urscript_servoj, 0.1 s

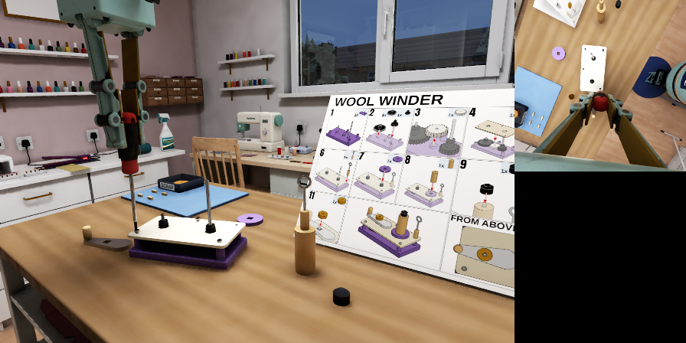R joints -17 21 126 0 33 99, 575 168 222, 0 0 -100, -99 -14 0, 31. Torso joints 160. Base. Camera 208 -296 270, 84 49 -22, 50 -87 -4
servoj([-0.2984, 0.3659, 2.1944, 0.0007, 0.5821, 1.7294])
rq_move(211)
set_torso([0.160])
set_base([0.000, 0.000, 0.0000])

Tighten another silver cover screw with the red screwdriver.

servoj([-0.2991, 0.3670, 2.1928, -0.0003, 0.5825, 1.3722])
rq_move(255)
set_base([0.000, 0.000, -0.0002])
